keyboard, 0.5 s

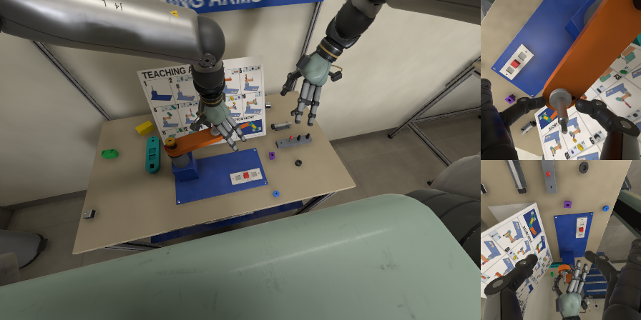R 158 373 439, -40 91 -8, 22 0 -98, 75, tips 0 -47 145, 23 103 129, 0 46 147, -23 100 132. L -86 459 387, -5 99 9, -82 -9 57, 41, tips 0 30 129, 23 -102 129, 0 -29 131, -23 -103 129. Base. Camera 1487, 0 86 50, 100 0 0

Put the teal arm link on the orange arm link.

L> d2 r25 s2 x1
